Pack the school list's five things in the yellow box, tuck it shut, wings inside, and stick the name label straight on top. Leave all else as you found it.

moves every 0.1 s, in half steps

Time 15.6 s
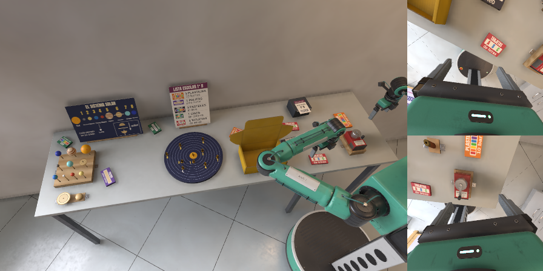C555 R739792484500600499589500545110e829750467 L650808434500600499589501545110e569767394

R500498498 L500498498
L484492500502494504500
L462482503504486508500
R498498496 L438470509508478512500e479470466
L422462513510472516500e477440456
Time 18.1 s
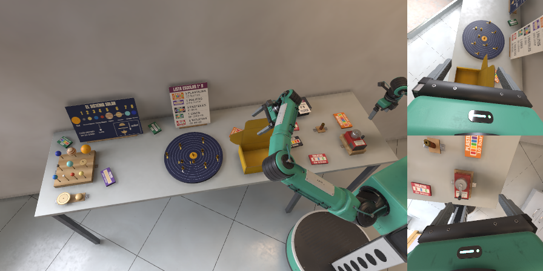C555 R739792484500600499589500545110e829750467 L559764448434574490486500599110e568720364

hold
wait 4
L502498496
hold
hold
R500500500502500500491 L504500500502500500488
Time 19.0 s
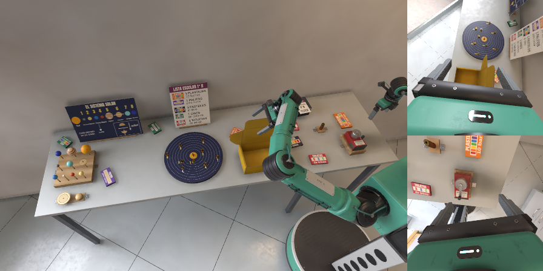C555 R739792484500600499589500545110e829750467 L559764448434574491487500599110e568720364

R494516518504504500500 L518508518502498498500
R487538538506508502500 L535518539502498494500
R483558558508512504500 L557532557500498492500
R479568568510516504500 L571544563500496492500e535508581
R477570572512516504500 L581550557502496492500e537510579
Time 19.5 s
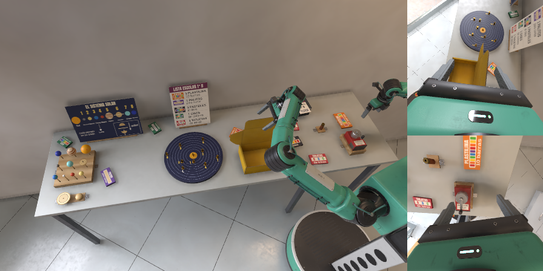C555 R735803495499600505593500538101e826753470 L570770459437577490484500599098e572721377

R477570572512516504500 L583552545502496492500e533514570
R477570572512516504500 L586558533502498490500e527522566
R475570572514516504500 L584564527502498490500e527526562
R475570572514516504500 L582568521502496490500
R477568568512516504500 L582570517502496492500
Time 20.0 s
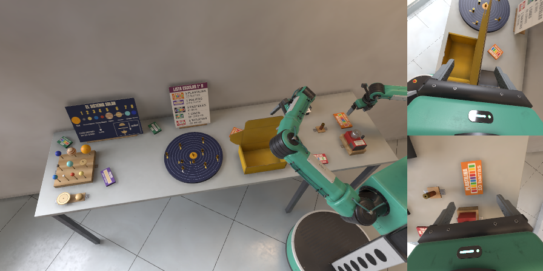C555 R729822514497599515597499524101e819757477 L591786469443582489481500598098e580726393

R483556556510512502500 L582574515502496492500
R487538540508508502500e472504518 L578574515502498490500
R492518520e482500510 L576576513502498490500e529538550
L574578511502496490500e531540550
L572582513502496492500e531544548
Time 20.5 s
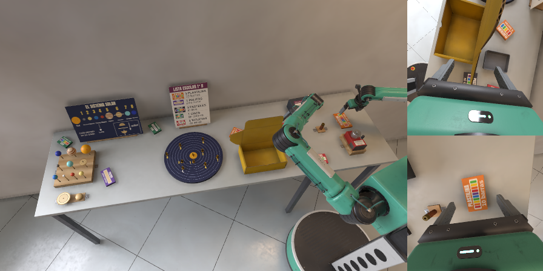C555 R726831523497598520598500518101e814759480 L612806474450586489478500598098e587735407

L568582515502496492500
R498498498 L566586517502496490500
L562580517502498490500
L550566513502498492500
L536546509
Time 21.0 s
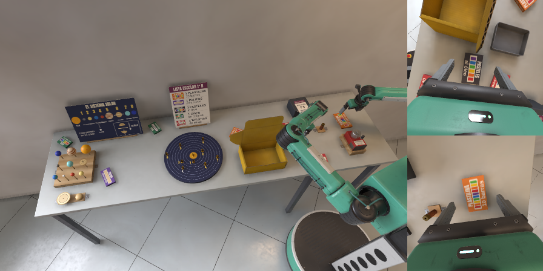C555 R726831524497598520598500518101e814759480 L628827479457589488475500597098e595749418

L518524504502498498500
L506508500502500498500
hold
hold
hold
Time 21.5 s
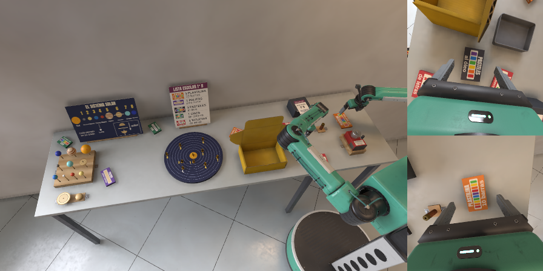C555 R726831523496598520598500518101e814759480 L631830480458590489475500597098e596751419

hold
R500496496
hold
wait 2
R498520498 L498520496e506510506
R498546498502502500500 L496544494e506522508
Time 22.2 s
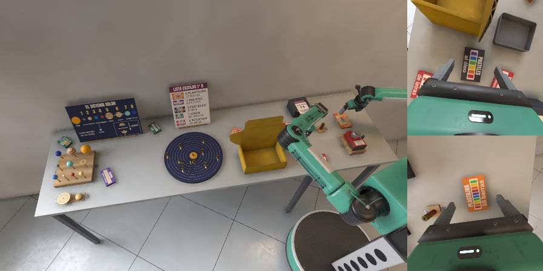C555 R726834523496598520598500518101e814760480 L630833479458590489475500597098e596752419

R496570498 L496566494e506538510
R496576500 L496574496500498500500e506548510
R496570500 L498568494e508544510
R500554498 L500556494e508536508
R500542496 L500542496e508526506
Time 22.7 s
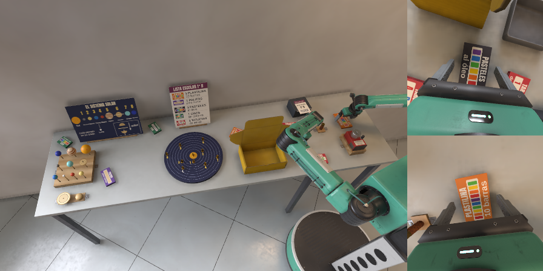C555 R726851524497598521599500517101e811766482 L630850479457590488474500596098e597761421

R498532496 L500534498
R498518498 L500518498
hold
R500502498
R500502498500500500470 L498502498500500500470
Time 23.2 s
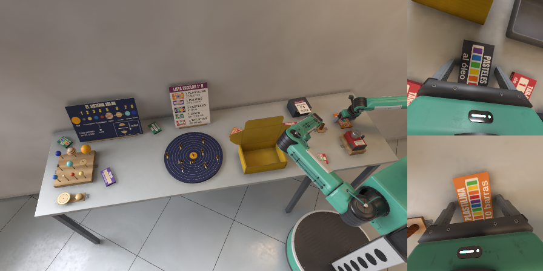C555 R726855524497598521599500517101e810768483 L630853479458590488474500596098e598764422

hold
hold
L496500500
R498496498 L496496500
R498468498 L496470498
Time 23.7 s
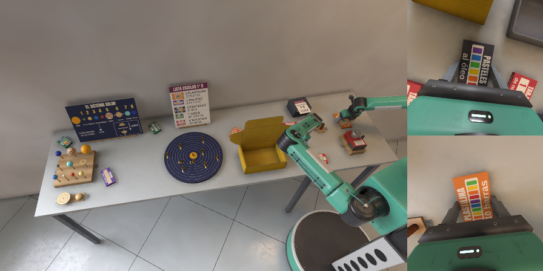C555 R726854523497598521599500517074e810768482 L630853479458590488474501596072e598764422

R502436494 L498438490
R522408480 L503418462
R542400467e552466467 L505416434e466440469
R553406453e561472459 L497426414500502500500
R553414441e565482453 L483438408
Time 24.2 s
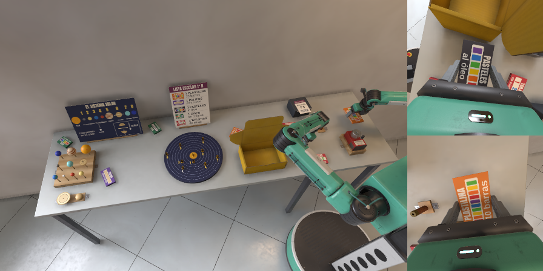C555 R734832517496598521599500517074e821761475 L630834465457590490475499597072e591751415

R547428425e557488453 L457452409498502500500
R537436411 L435458415498504500500
R520448396 L415466431500504500500
R506458388 L401472447500504500500
R492470386 L391482462500504500500e441490415
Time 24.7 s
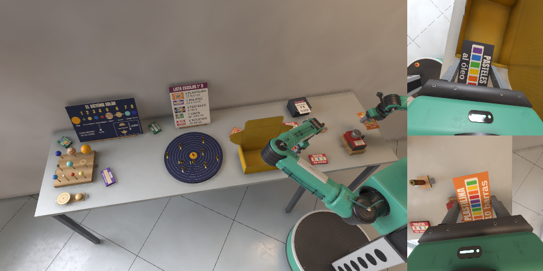C555 R741818492496598521599500517074e834760464 L610825448458590491478500598072e573744394

R482478390 L390490476498504500500e451496423
R479484406 L386492490500506502500e459500429
R481490430 L390494496500506502500e467504438
R489494462 L410494501500506502500
L432494503500504500500
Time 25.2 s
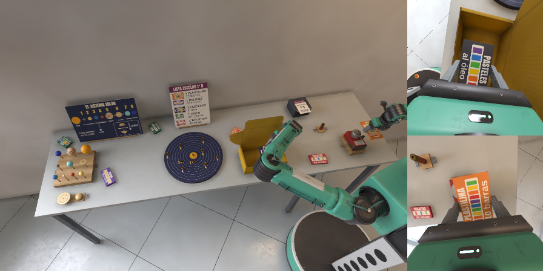C555 R737815475497598521599500517074e832758466 L584824446457590493483500599072e563743376

R500498496 L466496501
L490496500
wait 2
L500498498
hold
L500500498
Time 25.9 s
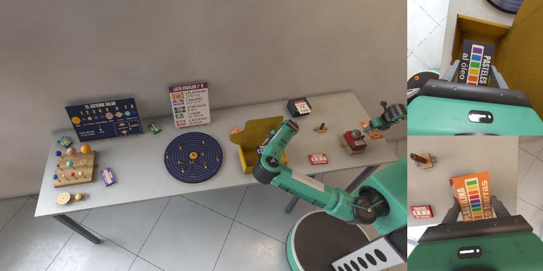C555 R737816474497598521599500517074e832758466 L581824446457590493484500599072e561744374

L502500498
hold
hold
hold
R508490518500510500500 L500526500
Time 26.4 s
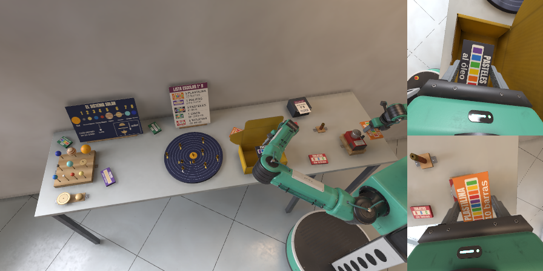C555 R737816475497598521599500516074e832758466 L581824446457590493484500599072e562744374

R517484540500522500500 L500558504
R525480558500532500500 L500586506500502500500e506540532
R531478568500536500500 L500594508e507542534
R533476570500538500500 L502584504e508540530
R533474570502540500500 L502568500e504536520
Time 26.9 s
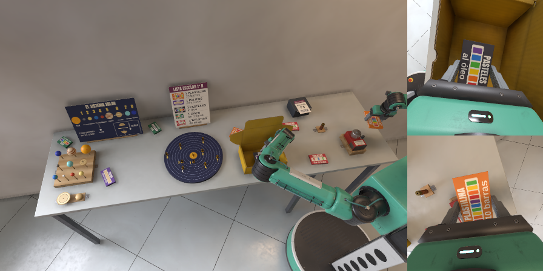C555 R744811492503598520599500486074e834758464 L581846448457590493484500599072e563753381

R531474570502538500500 L500550498e504530516
R531474570502538500500 L500542498502500500514e502524510
R529476570502538500500 L500524498
R529476570502538500500 L500502498
R531476570500538500500 L500470496
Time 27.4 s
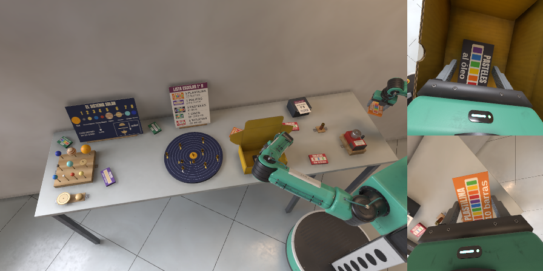C555 R752805511510598518588500453074e833757465 L581852448457590493484500599086e563758383

R531476570500538500500e484486514 L500436492
R531474568500538500500e478482518 L498406490
R527474564502536500500 L490396484
R523478554502530500500 L462412469500500498500e483462442
R517484540502522500500 L433440455500500496500e475476420
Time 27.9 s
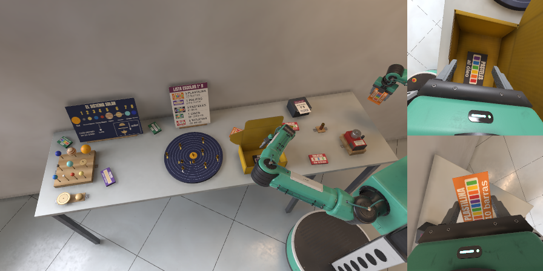C555 R759800528514598514570500428074e829754468 L577830444458590494485500599086e560748372

R508490518502512500500 L411466445500500494500e471494406
L403480441500500494500e473506404
L401486441500502494500e477512404
R500496498 L401486441500502494500e483514408
L403486443500500496500e489514416
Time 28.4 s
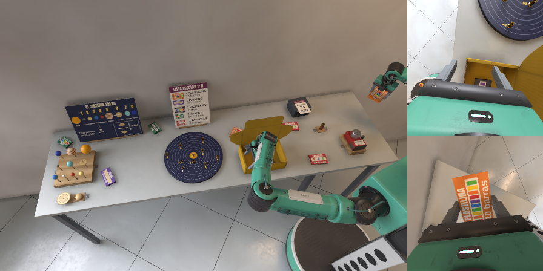C555 R760799530515598514567501426074e828753469 L552826429463593495486500599086e554749347

L403486443500500496500e493516420
L403486441502500494500e497516426
L403486441502500494500
L401484441500500494500
L405486443500502494500
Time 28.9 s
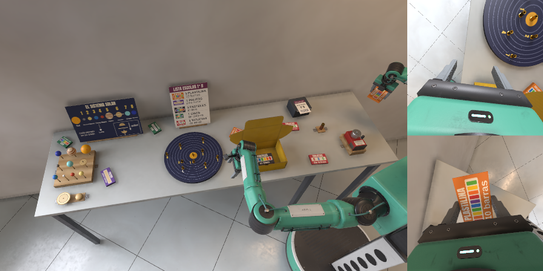C555 R760799530515598514567501426074e828753469 L526823414469595496486500599086e553754326

R500498498 L405486443500502496500
L405486443500500496500
L403484441500500496500e504508472
L405486441500500494500e504498482
L405484443502502494500
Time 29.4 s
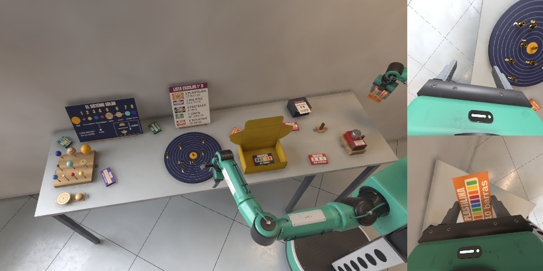C555 R760799530515598514567501426074e828753469 L501820399474597497487500599086e554757317

L405484443502500494500
L405486441500500496500
L409486443500500496500
L425488453500502496500
L444488467
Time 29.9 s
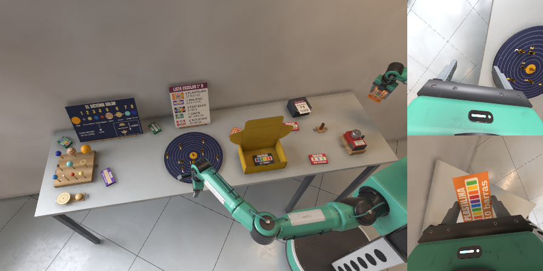C555 R759799530515598514567501426074e828753469 L479817385480598498488500599086e554758318

L472492482500500500500
hold
hold
L502498500
hold
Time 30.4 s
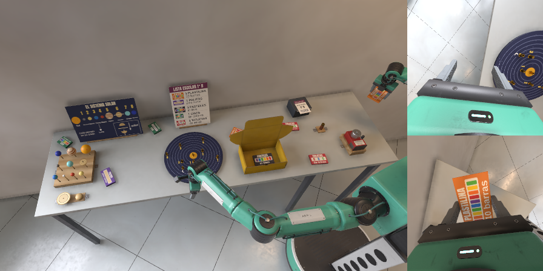C555 R760799530515598514567501426074e828753469 L476816384479598498488500599086e554757319

hold
hold
R504498498 L504496498
R504498500 L506496498
hold
L502498500
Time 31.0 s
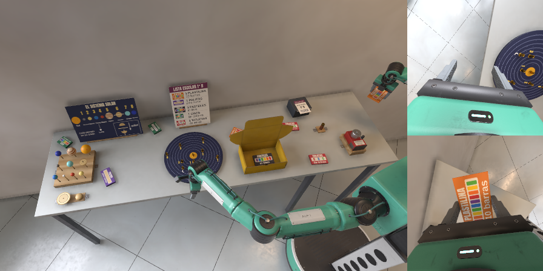C555 R760799530515598514567501426074e828754469 L477816384479598498488500599086e554758319

hold
hold
B500501500
B500504499
B500508497
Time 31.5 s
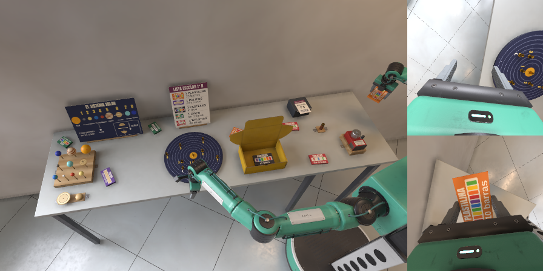C555 R760799529515598514567501426074e828754468 L476816384479598498488500599086e553757319

R500498496 B501513496
B501518495
B501523494
B501527492
B502531491
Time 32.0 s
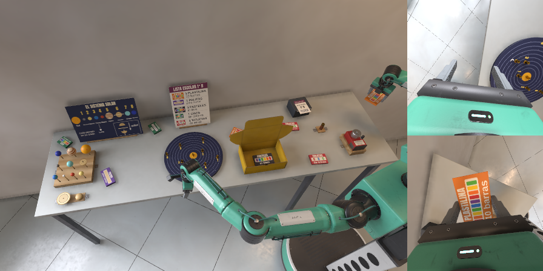C555 R753799524515598514565501424074e821754462 L467816385479598498491500600086e544757318

B502536490
B502540489
B502543487
B502547486
B503551486
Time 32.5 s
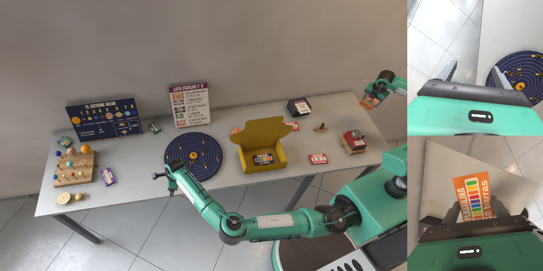C555 R741799513516598513562501421074e807754449 L448816387479598499495500600086e523757318

B503555485
R498496498 B503557484
B503560482
B504564481
B504566481
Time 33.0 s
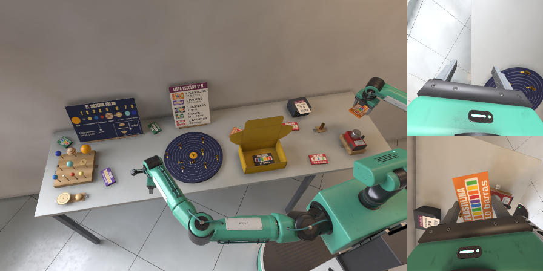C555 R722799499517598512557501418074e784754431 L422816392479598501501500600086e493757318

B504569481
B504570480
B504572479
B504574478
B505576478
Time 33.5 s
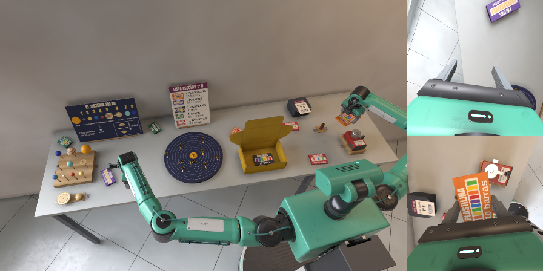C555 R698799484518598511550501414074e755754412 L391816400479598502509500600086e457757320

B505577478
B505579478
B505579477
B505580477
B505578478
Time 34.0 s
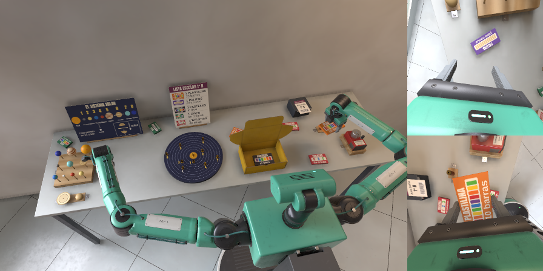C555 R671799469519598509543501410074e722754393 L357816411480598504517500599086e417757326

B504578478
B505578477
B504576478
B505577478
B504574479
